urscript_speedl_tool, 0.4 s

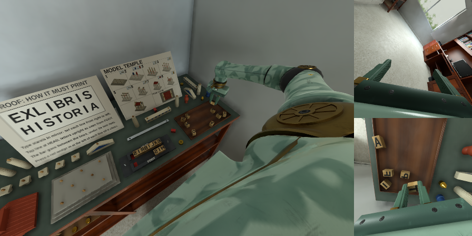R 228 511 544, 1 100 0, -79 1 61, 25. L -239 754 -382, 29 25 -93, -66 -65 -38, 110. Base. Head -38 51. Camera 1381, 0 78 63, 100 0 0

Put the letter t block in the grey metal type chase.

speedl(in_tool([0.265, 0.046, -0.012, 0.00, -0.01, 0.20]), a=5) # right
rq_move(218) # right
speedl(in_tool([0.000, 0.000, 0.000, 0.00, 0.00, 0.00]), a=5) # left
rq_move(0) # left
set_base([0.000, 0.000, 0.000])
set_head([0.00, 0.00])
